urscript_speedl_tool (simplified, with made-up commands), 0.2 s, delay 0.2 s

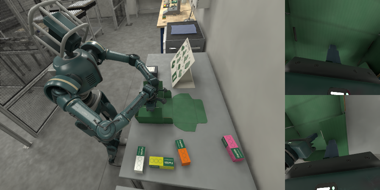R -16 717 591, 2 99 17, -12 17 -98, 0. L 4 806 697, -2 98 -17, -13 -18 -98, 0. Base. Camera 1701, -8 69 72, 99 11 0

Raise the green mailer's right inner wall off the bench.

right: speedl(in_tool([0.019, -0.035, -0.154, -0.05, -0.01, -0.62]), a=5)
right: rq_move(162)
left: speedl(in_tool([0.000, 0.000, 0.000, 0.00, 0.00, 0.00]), a=5)
left: rq_move(255)
set_base([0.000, 0.000, 0.00])
